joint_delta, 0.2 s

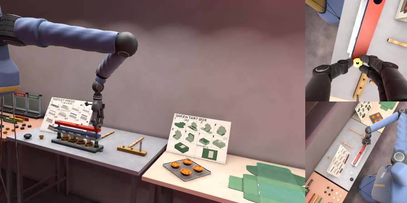R joints 76 86 -104 127 -68 -18 124, 430 -522 980, 0 0 -100, 100 7 0, 14, tips 0 -18 175, 15 18 178, -15 19 177. Torso joints 926. Base. Camera -900 -1172 1419, 96 20 -17, 22 -97 7

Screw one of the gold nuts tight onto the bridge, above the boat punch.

R487498514501495499733486t500510496i500491496m500491497 B500500500
